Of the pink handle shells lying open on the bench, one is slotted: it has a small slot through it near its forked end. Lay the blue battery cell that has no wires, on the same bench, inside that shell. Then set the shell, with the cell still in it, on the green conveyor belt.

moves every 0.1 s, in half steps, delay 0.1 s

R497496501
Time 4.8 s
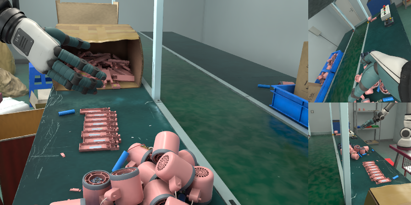C519 R471529391577537552538537416096t515488623i521606624m504606625r487607622e358436423

Rm500498500
Ri498500500m500481499r500489501
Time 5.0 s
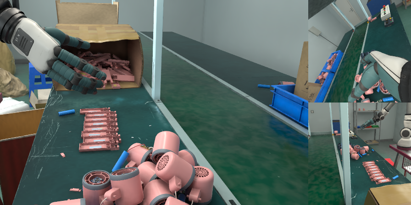C519 R471529391577537552538537416096t515488623i521606624m504606625r487607622e358436423

Ri496500500m500456485r500458494
Ri495500500m502445462r502437467
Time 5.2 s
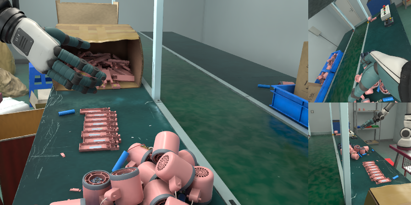C519 R471529391577537552538538416096t515488623i520606624m504594625r487599622e358436423

Rm502459456r503449447
Ri498500500m502482469r502478457
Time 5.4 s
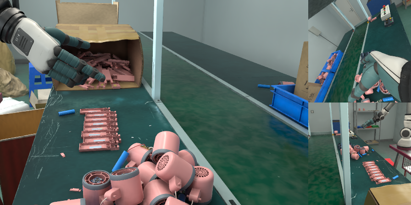C519 R471529391577537552538538416076t515488623i517605624m505553599r488550603e358436423

Rr501496479
Rm500499494r500499493
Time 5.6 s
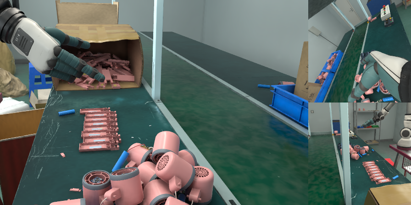C519 R471529391577537552538537416071t515488623i516605624m506544580r490540572e358436423

Rt500501500i500499500m500500495r500500495
R506512525502496505500t500512501i500489501
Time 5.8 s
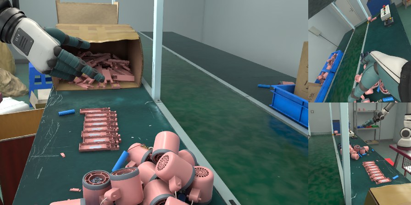C519 R471529391577537552538537416072t515488623i516605624m506543577r490539569e358436423

R519534559507492514500t500514501i500488501
R526550585510490522500t500515501i500485501
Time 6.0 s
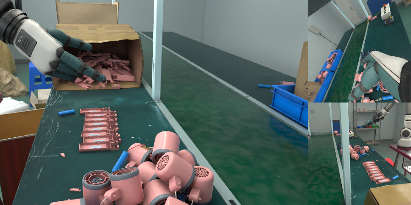C519 R472531394575539553539539417061t515495624i516598625m506543574r490540566e359436422

R524556595510490527500t500513500i500486500
R519556597508488526500t500513500i500487500
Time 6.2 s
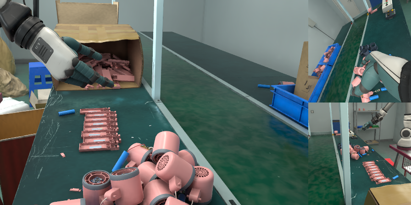C519 R474537403570543557538546420048t515503624i516590625m506543574r490540566e362436421

R513556599506488525500t500513500i500488500
R507554598503490526500t500512500i500489500
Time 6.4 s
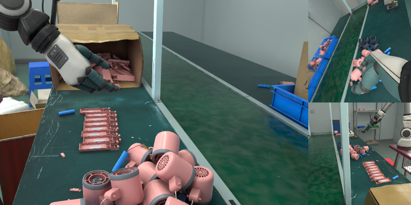C519 R476543413563547561537551423036t515512624i516581625m506543574r490540566e367437421

R503556603501490527500i500495500
R497556600497490525500t500502500i500496500
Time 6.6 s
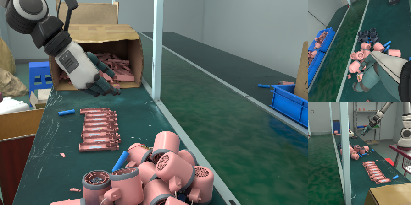C519 R477549424556552564534555424025t515519624i516574625m506543574r490540566e371438420

R489558603495488524500t500502500i499498500
R483556602493490523500t500503499i500494499r500500499
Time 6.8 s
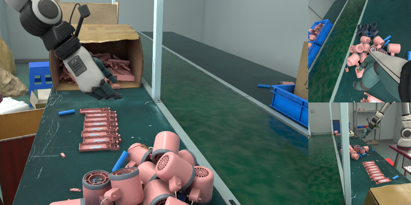C519 R476556434549558565532557425023t515520624i516573625m506543574r490540566e376439421

R479554603493490523500t500500499i499500500r501500500
R473552600491490520500t499500500r501500500e549514536
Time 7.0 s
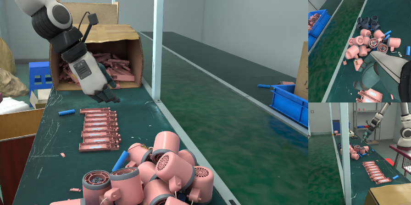C519 R474562444542563565530558424019t515522624i515570625m506543574r490540566e381440422

R468554597489490519500t500499501i500502501r500500501e547516551
R459552602485490517500e543518560
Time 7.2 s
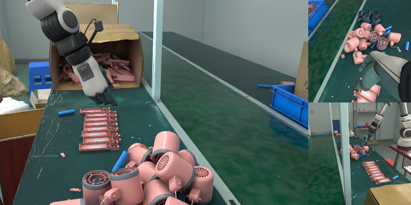C519 R471568454535568564528558424021t515521624i515572625m506543574r491540566e386441425

R456550594483492517500i500499500
R449550595481492513500
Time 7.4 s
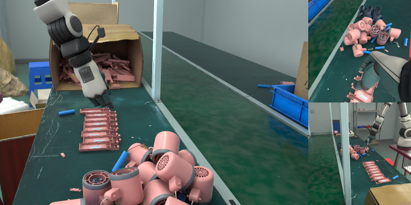C519 R467574464528574562527555421022t515521625i515573626m506543574r490540566e390443431

R446548592480490510500
R438544590477490507500
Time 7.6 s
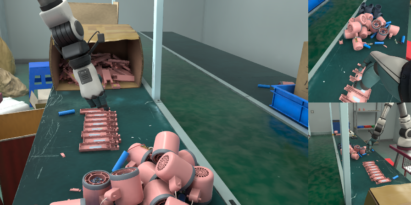C519 R462579474523579557527551418021t515521625i515572626m506543574r490540567e394445437

R435542587476490504500
R429540586475488502500
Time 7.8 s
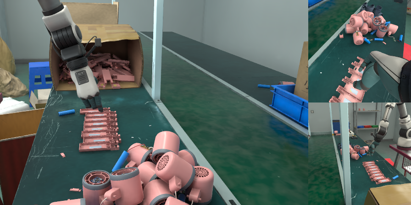C519 R455584483519584551529545415021t515521625i515572626m506543574r490540567e397447445

R423540583475486497500
R418536581473486492500
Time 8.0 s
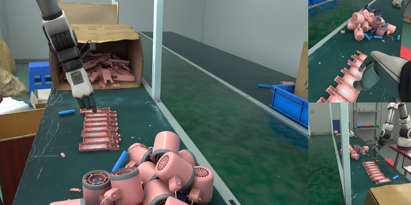C519 R448589491517588544533537413021t515521625i515572626m506543574r490540567e399450453

R414532579473486487500
R409528577475484482500
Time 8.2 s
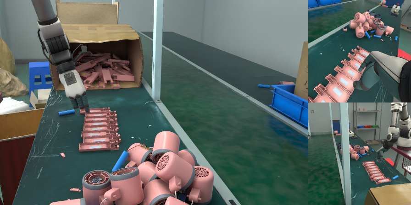C519 R440593499518592536539527412021t515521625i515572626m506543574r490540567e398453463

R404524572477482478500
R408518565481482475500
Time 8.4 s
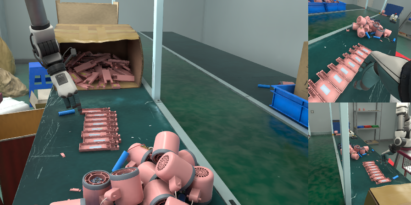C519 R430596507523593529545516412021t515521625i515572626m506543574r490540567e396457473

R411514558483482474500
R436508538489486482500
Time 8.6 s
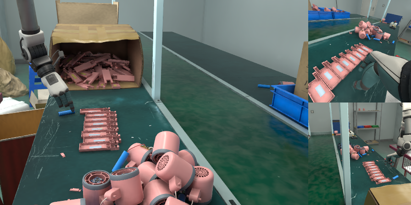C519 R421598513529593524552506415021t515521625i515572626m506543574r490540567e391461483

R468502516
hold
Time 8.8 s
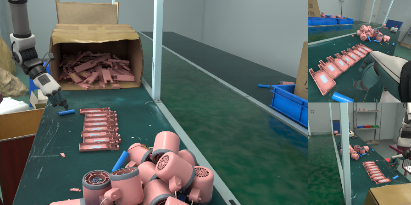C519 R415599517534592522556500417021t515521625i515572626m506543574r490540567e386465490

hold
hold
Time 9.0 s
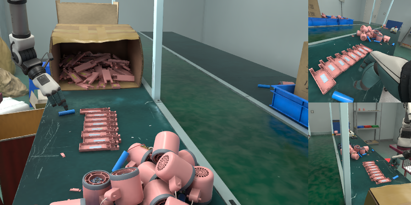C519 R415599516534592522556500417021t515521625i515572626m506543574r490540567e386465491

hold
R498496499
R498494499
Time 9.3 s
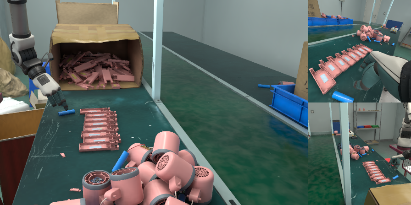C519 R415599516533592522556500417021t515521625i515572626m506543574r490540567e386465491

hold
hold
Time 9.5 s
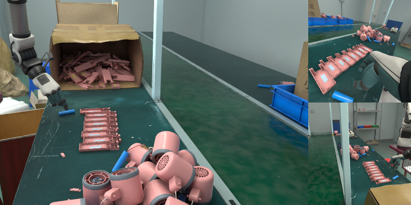C519 R415598516533592522556500417021t515521625i515572626m506543574r490540567e386465491

R498498504502500496500t500501500i500499500
R492504527509500486500
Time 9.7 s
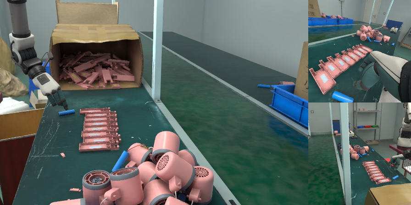C519 R415598516533592522556500417021t515521625i515572626m506543574r490540567e386465491

R484514552518500475500
R479526563522500468500
